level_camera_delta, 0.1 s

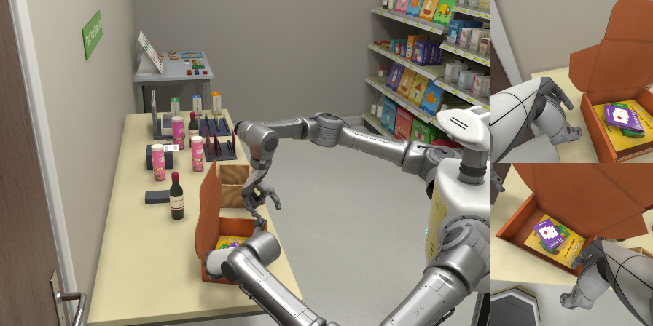R 66 766 1360, 53 84 -11, -80 54 24, 36, tips 13 16 134, 16 90 135, 7 47 80, -11 43 72. L -58 812 1124, 9 79 61, 100 -4 -9, 25, tips 14 -22 134, 17 -79 135, 7 -47 81, -11 -44 71. Base. Camera 907, 0 41 91, 100 1 0

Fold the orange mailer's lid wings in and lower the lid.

R499471537492506513489t501508500i500489500m500500500r500500500 L492483487503501501499t500499500i499500500m500500500r500500500 B500500500
